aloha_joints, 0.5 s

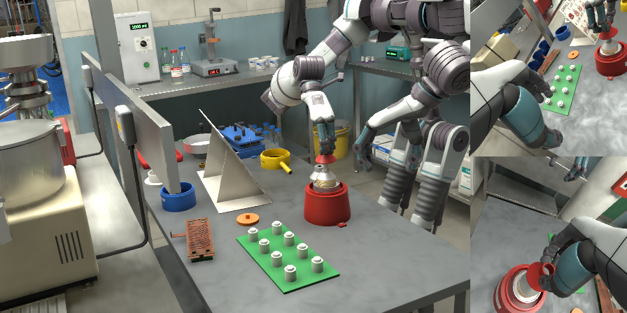R joints 61 18 -61 116 49 -79 15, 506 182 233, -2 2 -100, 42 91 1, 20, tips 22 35 153, 34 74 154, 9 76 154. L joints 93 89 -86 100 116 -57 -49, 568 540 304, 1 0 -100, -65 76 -1, 69, tips 21 -13 153, 34 -102 155, 9 -103 155. Torso joints 543. Base. Camera 1266 1349 716, -35 -88 -34, -91 40 -9
[1.627, 1.552, -1.507, 1.739, 2.024, -0.988, -0.848, 0.58, 0.021, -0.013, 0.153, 0.034, -0.102, 0.155, 0.009, -0.103, 0.155, 1.059, 0.315, -1.071, 2.032, 0.851, -1.387, 0.254, 0.17, 0.022, 0.035, 0.153, 0.034, 0.074, 0.154, 0.009, 0.076, 0.154, 0.543, 0.000, 0.000, 0.000]

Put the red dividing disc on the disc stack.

[1.627, 1.552, -1.507, 1.739, 2.023, -0.988, -0.847, 0.59, 0.021, -0.013, 0.153, 0.034, -0.103, 0.155, 0.009, -0.103, 0.155, 0.995, 0.334, -1.103, 1.994, 0.800, -1.306, 0.213, 0.04, 0.022, 0.041, 0.152, 0.033, 0.071, 0.153, 0.009, 0.073, 0.153, 0.543, 0.000, 0.000, 0.000]
